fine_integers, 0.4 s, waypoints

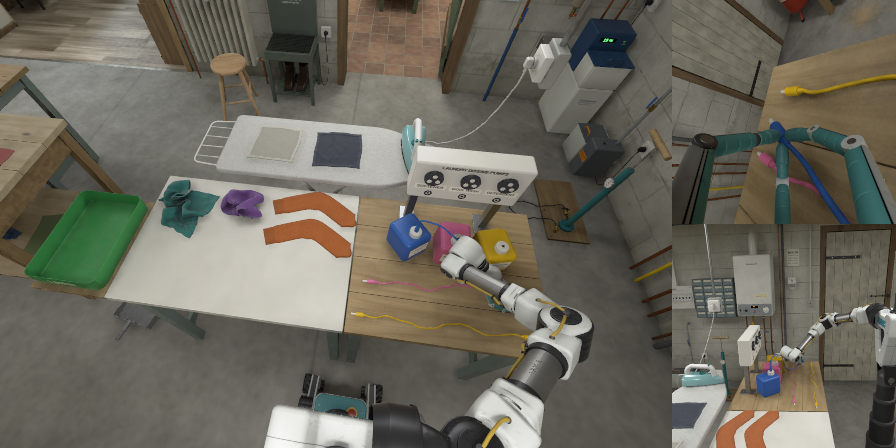R 477 -552 58, -35 -73 -59, 25 53 -81, 7, tips 0 -12 199, 9 3 199, -9 3 200. Base. Camera 48 1 1147, 52 8 -85, 15 -99 -1
47708,-55178,5780,-5823,-25678,13121,748,0,-1179,19871,893,285,19946,-880,287,19952,0,0,0

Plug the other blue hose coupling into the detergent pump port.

47808,-55163,7171,-5299,-26346,12668,0,0,-939,19826,147,49,19727,-99,-33,19693,9,-3,0
